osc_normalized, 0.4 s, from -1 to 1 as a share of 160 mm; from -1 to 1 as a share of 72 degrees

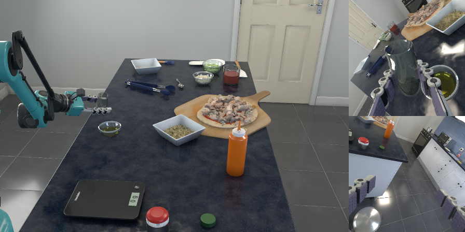R 400 -65 261, 52 77 -37, 85 -44 29, 116. L 94 956 127, 66 67 -34, 51 -73 -45, 39. Camera 473 -328 763, -7 88 -46, 100 8 0

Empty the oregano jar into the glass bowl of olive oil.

[0.000, 0.000, 0.000, 0.000, 0.000, 0.000, -1.00, -0.054, 0.119, -0.122, 0.009, 0.008, 0.013, 1.00]
